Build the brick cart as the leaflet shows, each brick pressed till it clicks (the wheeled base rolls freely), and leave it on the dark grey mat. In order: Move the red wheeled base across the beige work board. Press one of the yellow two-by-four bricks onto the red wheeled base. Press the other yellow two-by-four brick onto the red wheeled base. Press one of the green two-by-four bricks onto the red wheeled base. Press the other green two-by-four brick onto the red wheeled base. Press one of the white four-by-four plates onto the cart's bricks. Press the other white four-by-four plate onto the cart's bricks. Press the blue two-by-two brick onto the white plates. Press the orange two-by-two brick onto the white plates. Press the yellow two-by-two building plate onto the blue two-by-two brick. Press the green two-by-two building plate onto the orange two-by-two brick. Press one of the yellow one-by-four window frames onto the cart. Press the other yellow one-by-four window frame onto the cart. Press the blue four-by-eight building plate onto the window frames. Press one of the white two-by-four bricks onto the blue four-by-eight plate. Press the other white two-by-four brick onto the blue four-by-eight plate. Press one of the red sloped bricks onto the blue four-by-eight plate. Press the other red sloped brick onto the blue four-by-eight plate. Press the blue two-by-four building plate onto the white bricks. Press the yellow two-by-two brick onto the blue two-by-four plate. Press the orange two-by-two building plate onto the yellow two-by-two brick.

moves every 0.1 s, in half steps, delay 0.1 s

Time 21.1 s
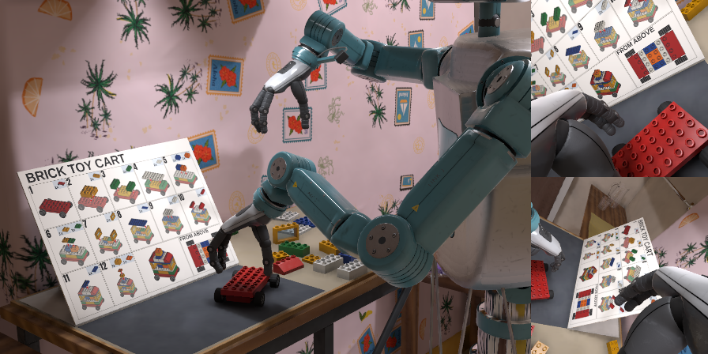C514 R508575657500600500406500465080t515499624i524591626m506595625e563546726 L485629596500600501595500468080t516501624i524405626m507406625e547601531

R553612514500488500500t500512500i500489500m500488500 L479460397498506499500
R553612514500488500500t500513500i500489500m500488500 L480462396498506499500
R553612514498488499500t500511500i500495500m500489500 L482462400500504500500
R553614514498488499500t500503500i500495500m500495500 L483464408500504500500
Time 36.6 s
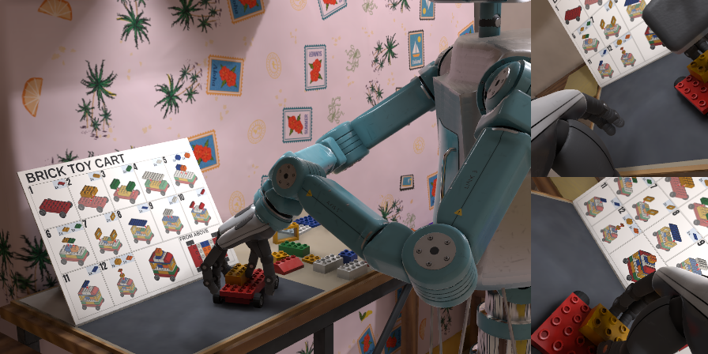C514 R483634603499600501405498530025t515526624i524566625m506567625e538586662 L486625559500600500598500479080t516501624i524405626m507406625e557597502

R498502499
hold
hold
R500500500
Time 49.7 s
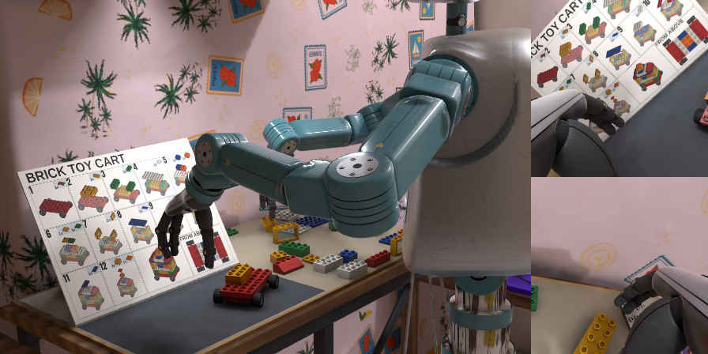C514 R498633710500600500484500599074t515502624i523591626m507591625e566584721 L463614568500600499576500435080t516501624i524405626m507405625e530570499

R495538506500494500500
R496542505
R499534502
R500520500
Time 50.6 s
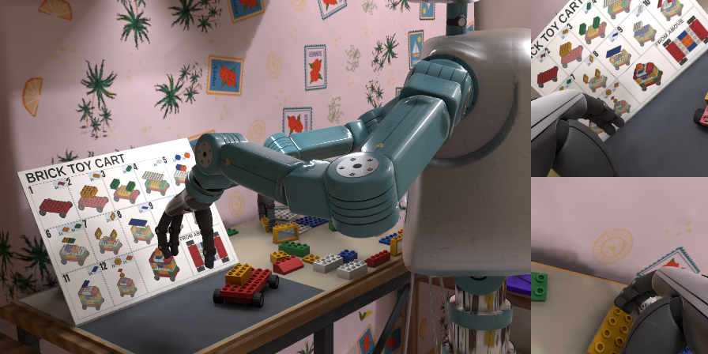C514 R497641711500600500481500598074t515502624i523591626m507591625e567587719 L463613568500600499576500435080t516501624i524405626m507405625e530570499

Rt500505500m500495500
Rt500505500i500496500m500495500
Rt500505500i500496500m500495500
Rt500505500i500496500m500495500
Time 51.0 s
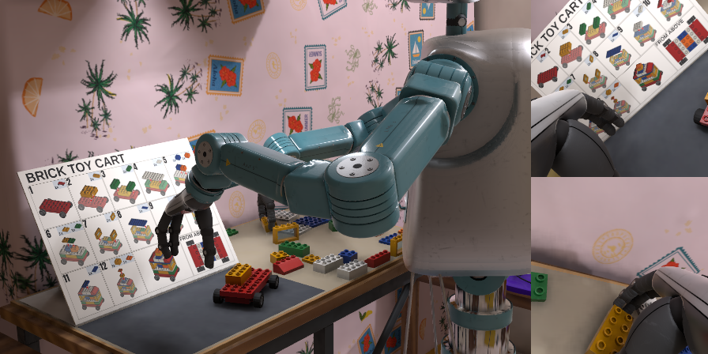C514 R497641711500600500481500598062t516508624i523586626m507585625e567587719 L463613568500600499576500435080t516501624i524405626m507405625e530570499

Rt499500500i500496500m499500500
Rt500514499i500495500m499494499
Rt501529496i499488499m499487497
Rt503541491i499483498m500481495
Rt503538491i499482497
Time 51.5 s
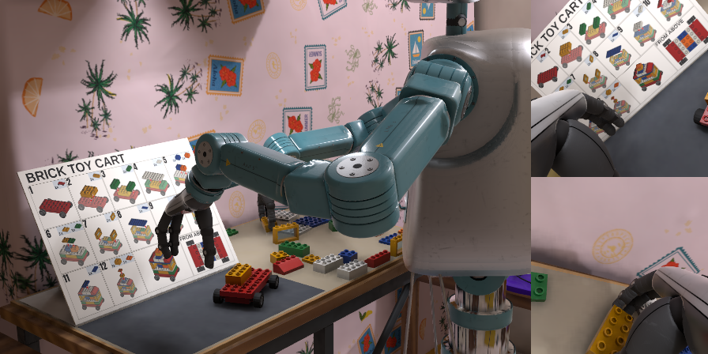C514 R497641711500600500481500598058t515510624i523584626m506584625e567587719 L463613568500600499576500435080t516501624i524405626m507405625e530570499

Rt503539490i499480497m500479495
hold
hold
hold
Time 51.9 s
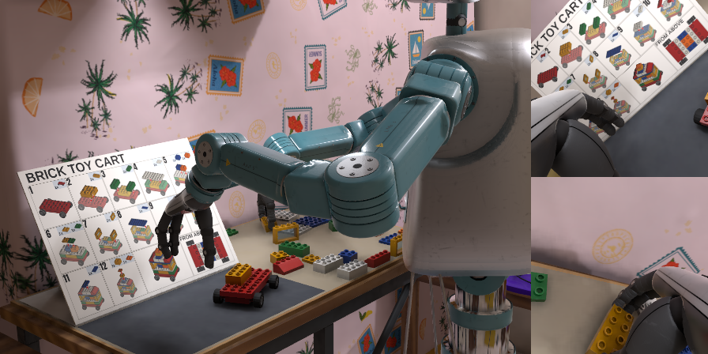C514 R497641711500600500481500598057t515511624i524584625m507583625e567587719 L463613568500600499576500435080t516501624i524405626m507405625e530570499

R500474484500486500500
R498450468497470500500
R494452452494452501500
R493470441493438499500e508480522
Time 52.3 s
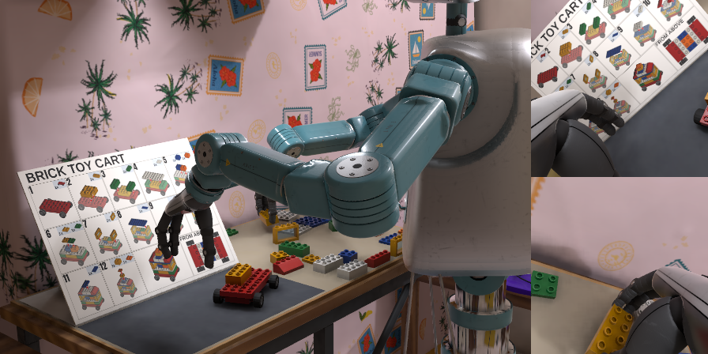C514 R497635706500600499467501594057t515511624i524584625m507583625e567585721 L463613568500600499576500435080t516501624i524405626m507405625e530570499

R494476424493434499500e502482517
R491472411494434501500e492486507
R490470403493436499500e487488497
R487468403493436499500e482486494
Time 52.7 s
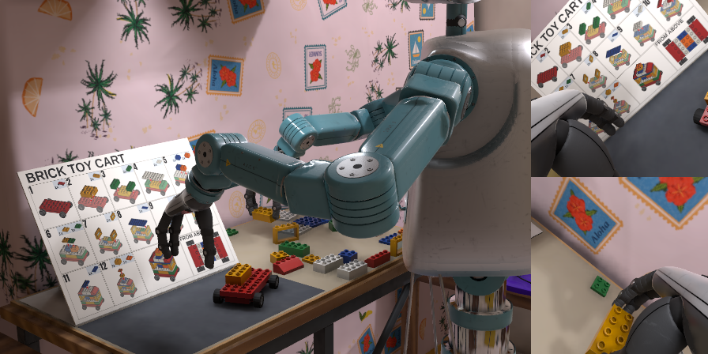C514 R495629689501600495427505568057t515511624i524584625m507583625e568582724 L463614568500600499576500435080t516501624i524405626m507405625e530570499

R489468405492436501500e479486491
R490470403492436501500e477486490
R489472405493436499500
R489476405493436499500
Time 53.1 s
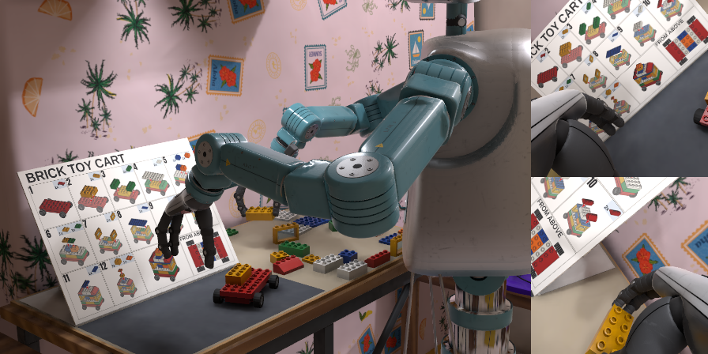C514 R493623669505599491404507527057t515511624i524584625m507583625e563579722 L463613568500600499576500435080t516501624i524405626m507405625e530570499

R490484403492436501500t504539490
R490490400492436501500
R488498399493436499500
R488504399493436499500
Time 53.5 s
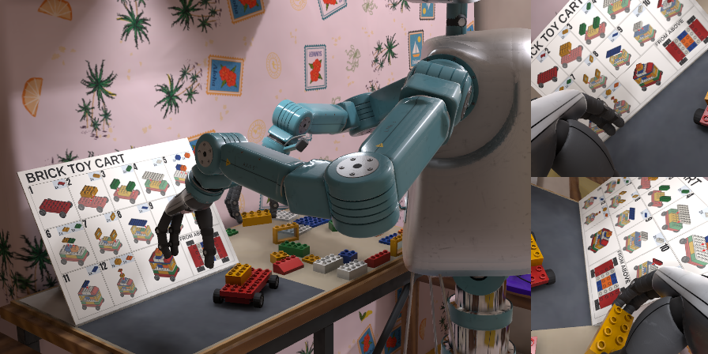C514 R491620648510599490402508480057t516511625i524584625m507583625e556577716 L463613568500600499576500435080t516501624i524405626m507405625e530570499

R488506399492434501500
R488508399492434501500e458490434
R488508399492436501500
R488506399493436502500
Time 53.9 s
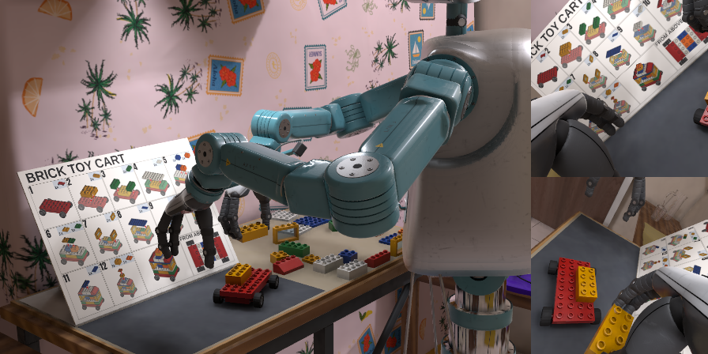C514 R488621626515598491423506437057t516511625i524584625m507583625e547576703 L463614568500600499576500435080t516501624i524405626m507405625e530570499

R491506401493438502500e464486398
R491510411494440501500e466470392
R492518435494448501500e477472400
R495526461496460502500e490484419
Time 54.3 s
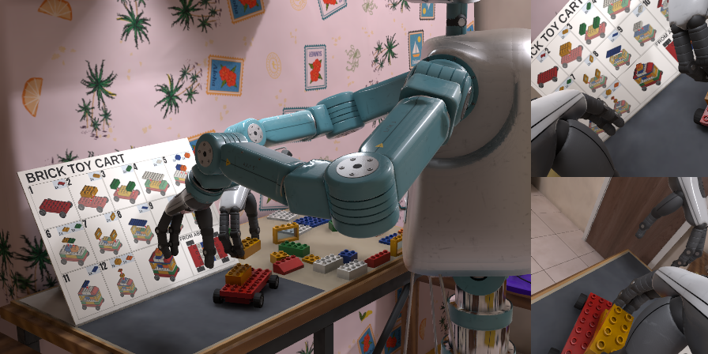C514 R486623606519598494458502409057t516511625i524584625m507583625e539572682 L463614568500600499576500435080t516501624i524405626m507405625e530570499

R498520483496478502500
R498508496
hold
hold
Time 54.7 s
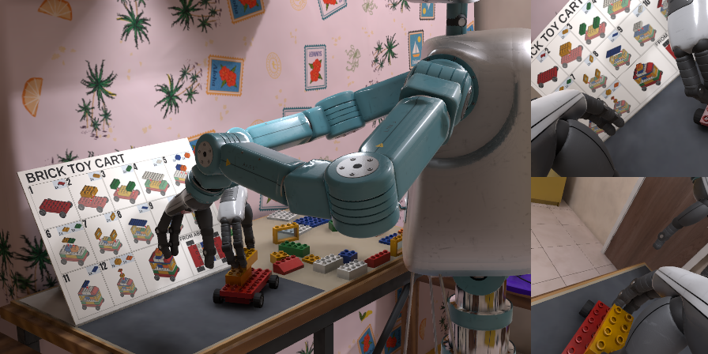C514 R486626603519598494471500404057t516511625i524584625m507583625e538570671 L463613568500600499576500435080t516501624i524405626m507405625e530570499

hold
R519500495502498501500
R539502490
R532506492
R512510497
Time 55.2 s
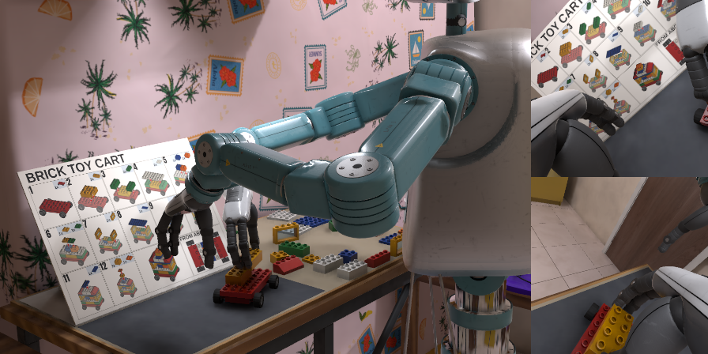C514 R490626602518598495472500404057t516511625i524584625m507583625e539571674 L463614568500600499576500435080t516501624i524405626m507405625e530570499

R503520500
R500526500
R499522502
R496514502
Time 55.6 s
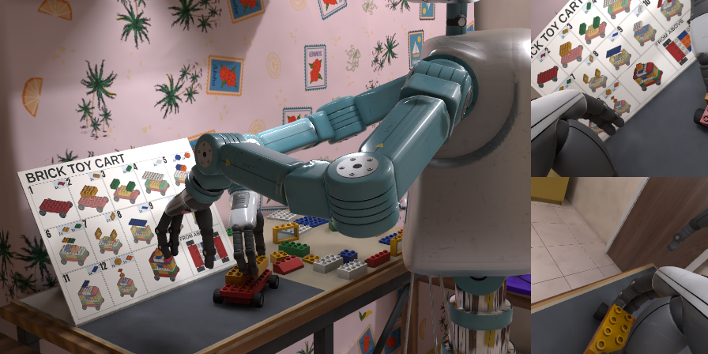C514 R491630601518598495472500404057t516511625i524584625m507583625e539574674 L463614568500600499576500435080t516501624i524405626m507405625e530570499

R497508500
R497506500
R497506500
R498508499
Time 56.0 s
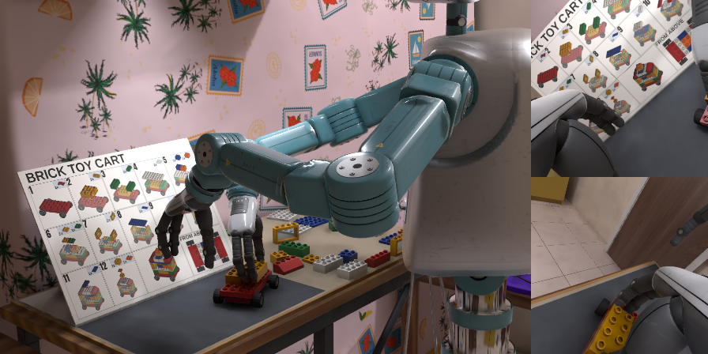C514 R491632602518598495472500404057t516511625i524584625m507583625e540574673 L463613568500600499576500435080t516501624i524405626m507405625e530570499

R500514500
R500520500
R500526503
R502534504
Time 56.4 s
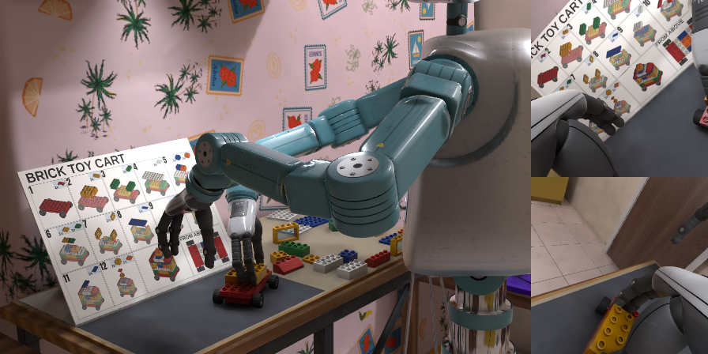C514 R490634601518598494472499404057t516511625i524584625m507583625e540575672 L463613568500600499576500435080t516501624i524405626m507405625e530570499

hold
R502530507
R502518507
R502510507
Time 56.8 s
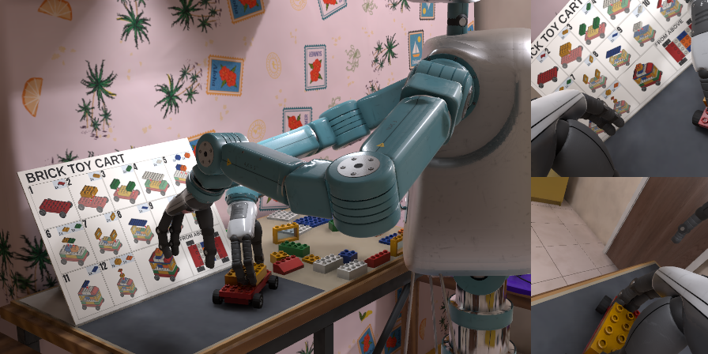C514 R490634601518598493472498404057t517511625i524583625m507583624e540576671 L463613568500600499576500435080t516501624i524405626m507405625e530570499

R502508507
R502510504
hold
hold
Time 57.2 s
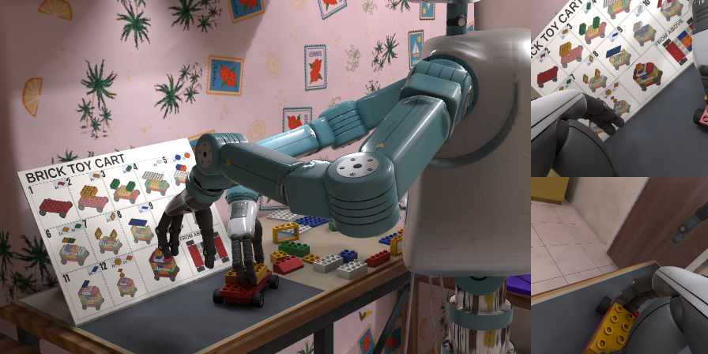C514 R490634601518598494472499404057t517511625i524583625m507583624e540576672 L463613568500600499576500435080t516501624i524405626m507405625e530570499

hold
R500492503
R500474503e492482514
R493460502500500500500e489474511
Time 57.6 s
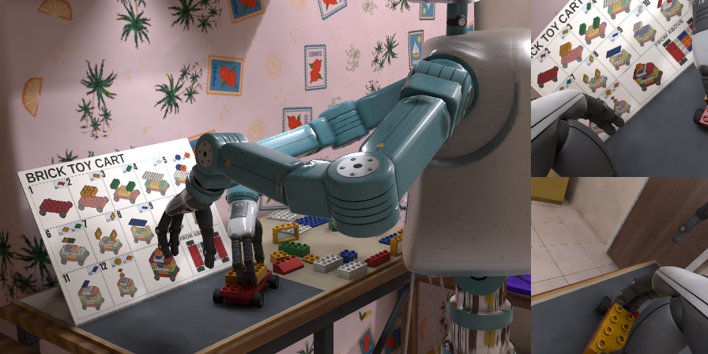C514 R490634602518598494472500404057t517511625i524583625m507583625e540575672 L463613568500600499576500435080t516501624i524405626m507405625e530570499

R483460505
R474474507
R469490506500500500500
R479498504
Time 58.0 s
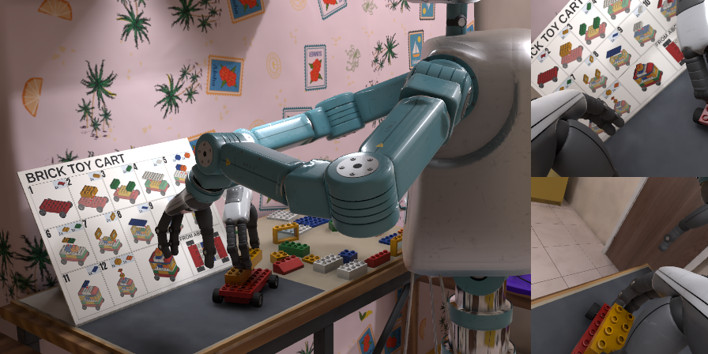C514 R487626603518598494472499404057t517511625i524583625m507583625e538571672 L463613568500600499576500435080t516501624i524405626m507405625e530570499

R493500502
hold
hold
hold
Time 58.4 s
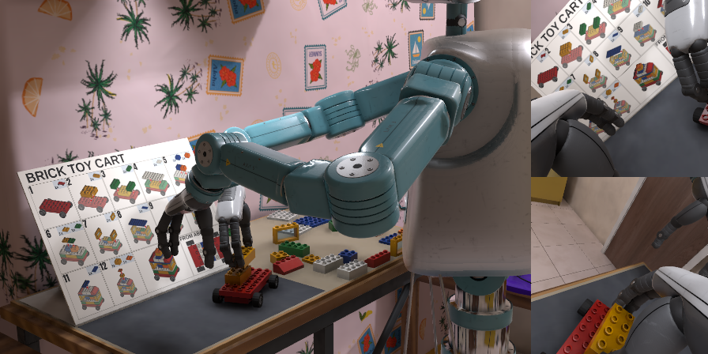C514 R485626603518598494472499404057t517511625i524583625m507583625e538570670 L463613568500600499576500435080t516501624i524405626m507405625e530570499

R522500492500500503500
R543502488499500504500
R536510490
R515518497
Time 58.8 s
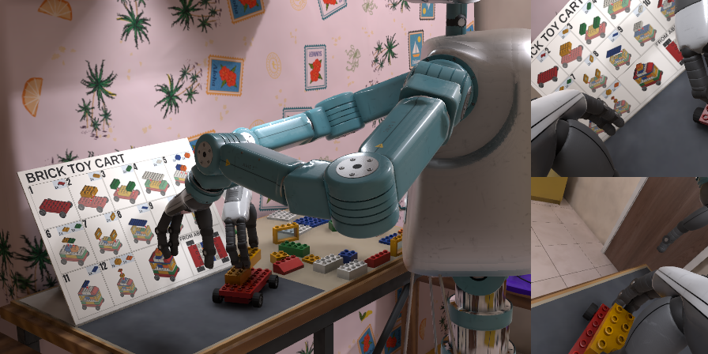C514 R489626602516599494472499404057t517511625i524583625m507583625e539571675 L463613568500600499576500435080t516501624i524405626m507405625e530570499

R501526498
R500530500
R499522502
R498514503
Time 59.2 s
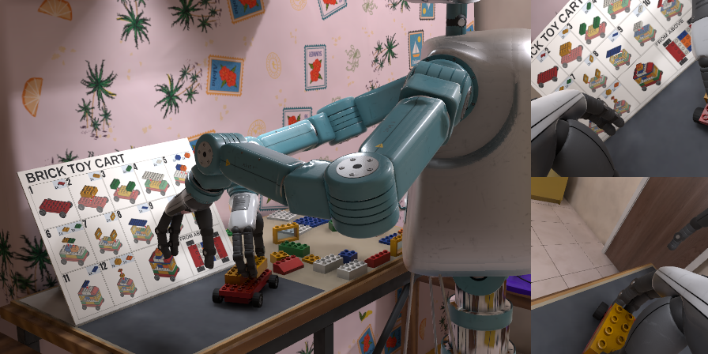C514 R491631601516598494472499404057t517511625i524583625m507583625e540574675 L463614568500600499576500435080t516501624i524405626m507405625e530570499

R497508500
R497506500
R497506500
R498508499
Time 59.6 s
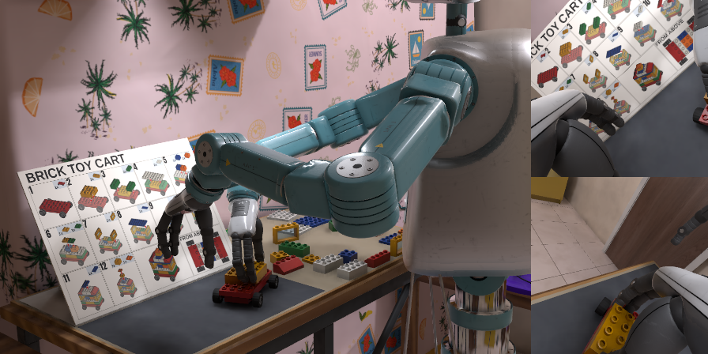C514 R490634602516598494472499404057t517511625i524583625m507583625e540575674 L463613568500600499576500435080t516501624i524405626m507405625e530570499

R498514499
R499522502
R500530503
R501536506
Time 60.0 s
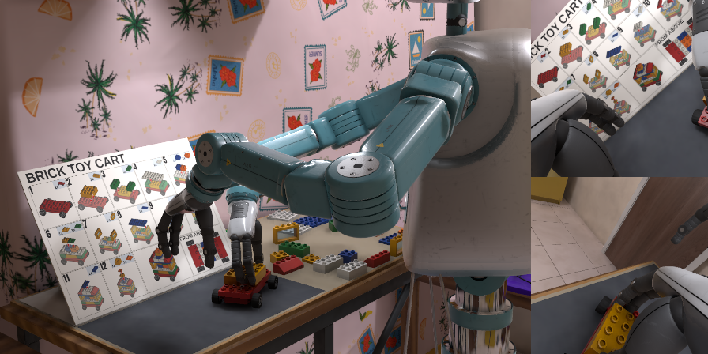C514 R490634601516598493472498404057t517511625i524583625m507583625e540576672 L463613568500600499576500435080t516501624i524405626m507405625e530570499

R502538507
R503536510
R503528510
R503518510
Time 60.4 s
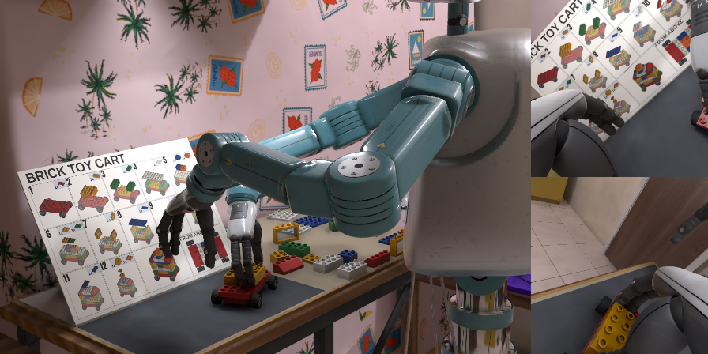C514 R490634601516598493472497404057t517511624i524583625m507582624e540576671 L464613568500600499576500435080t516501624i524405626m507405625e530570499

R502516507
hold
hold
hold
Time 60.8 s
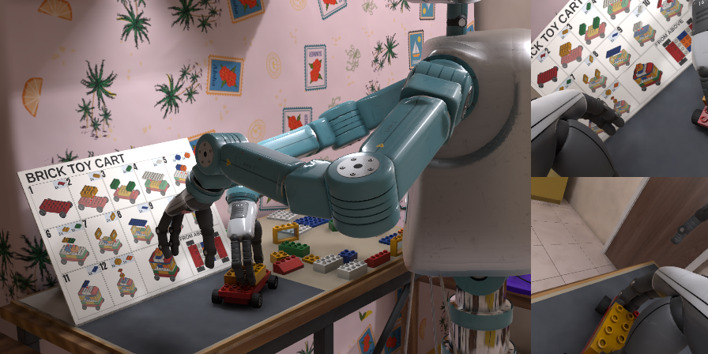C514 R490634601516598493472498404057t517511624i524583625m507582624e540576672 L463613568500600499576500435080t516501624i524405626m507405625e530570499

hold
R501500506
R501482506e495486516
R493466505500500500500e490478513
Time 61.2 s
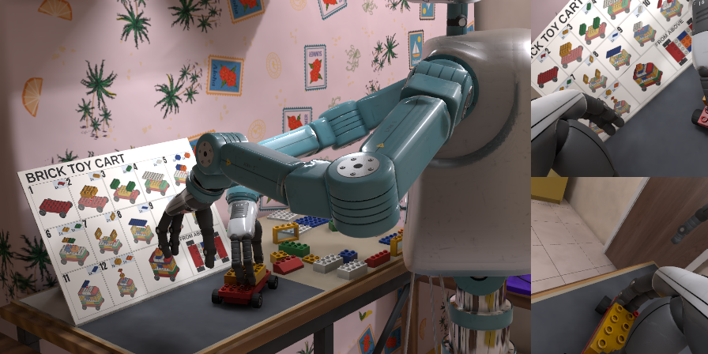C514 R490634601516598494472498404057t517511624i524583625m507582625e540576673 L463613568500600499576500435080t516501624i524405626m507405625e530570499

R483460505499500502500e492476501
R474476507e494482482
R468492508e495486471
R479500507
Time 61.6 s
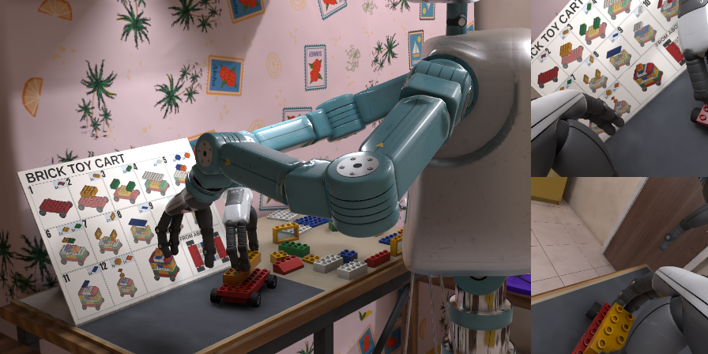C514 R487628603515599493472498404057t517511624i524583625m507582625e539571673 L463613568500600499576500435080t516501624i524405626m507405625e530570499

hold
hold
hold
hold
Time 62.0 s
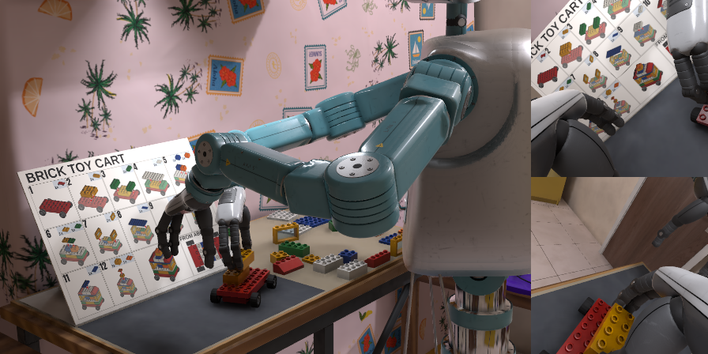C514 R484627603516599493472498404057t517511624i524583625m507582625e538571670 L463613568500600499576500435080t516501624i524405626m507405625e530570499

R519502492
R538502487
R533504490
R514510496
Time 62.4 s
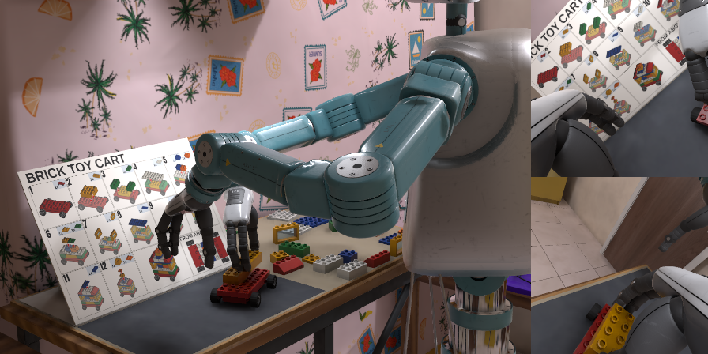C514 R489628602515599493472498404057t517511624i524583625m507582625e539572674 L463613568500600499576500435080t516501624i524405626m507405625e530570499

R501520498
R500526500
R499520502
R499514502
